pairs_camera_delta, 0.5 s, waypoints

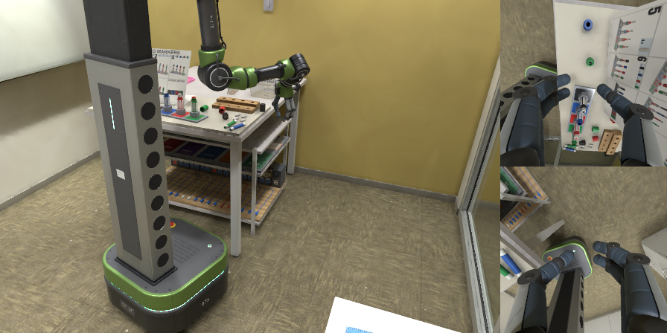R 138 -215 1683, -2 89 45, 63 36 -69, 28, tips 0 -23 145, 12 22 146, -12 21 147. L -659 -536 1996, -2 89 45, 38 -41 83, 39, tips 0 29 146, 12 -27 147, -12 -27 147. Base. Camera 1437, 2 -89 -45

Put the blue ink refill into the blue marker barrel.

R: position x=-3 y=-2 z=+0 rotation rx=-0.1 ry=+0.1 rz=-0.4 grip=-1 thumb thumb_x=+0 thumb_y=+0 thumb_z=+0 index index_x=+0 index_y=+0 index_z=+0 middle middle_x=+0 middle_y=+0 middle_z=+0 | L: position x=-4 y=+1 z=+2 rotation rx=-0.1 ry=+0.1 rz=-0.2 grip=+1 thumb thumb_x=+0 thumb_y=+0 thumb_z=+0 index index_x=+0 index_y=-1 index_z=+0 middle middle_x=+0 middle_y=-1 middle_z=+0 | base forward=-23 left=+118 turn_left=+8.0
